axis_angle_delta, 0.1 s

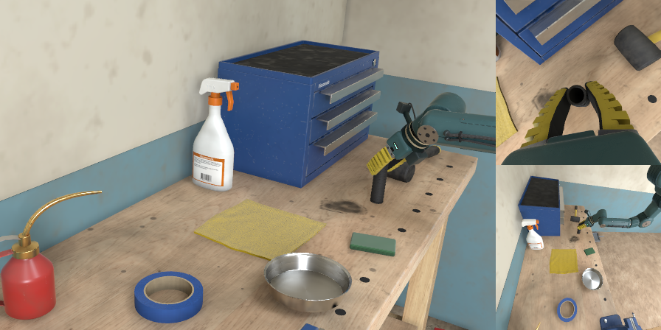R 305 -147 905, 59 -29 -76, -44 -90 0, 27. Base. Camera -39 1119 1386, 45 -82 -36, -86 -50 6

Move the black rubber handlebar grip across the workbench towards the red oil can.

position: -0.1 0.0 -0.1; rotation: 0.01 0.96 -0.27 0.1; gripper: 1.7
